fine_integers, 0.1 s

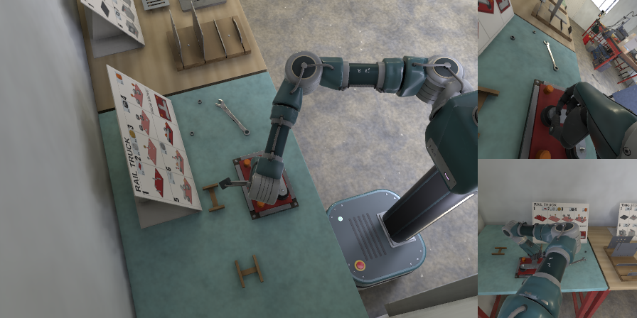R 539 -158 54, 0 -1 -100, -34 -94 1, 2, tips 18 34 106, 19 58 108, 6 45 63, -10 43 56, -22 41 51. Base. Camera 730 291 1245, -12 -40 -91, -96 29 0
53945,-15805,5379,30864,-5487,50,212,1823,3404,10646,1903,5760,10770,636,4473,6300,-1019,4307,5592,-2210,4132,5116,0,0,0

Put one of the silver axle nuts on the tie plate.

53937,-15688,5376,30825,-5826,-9,0,1885,4157,10328,2039,4862,10259,632,4473,6361,-1029,4328,5555,-2179,4129,5122,-4,7,2
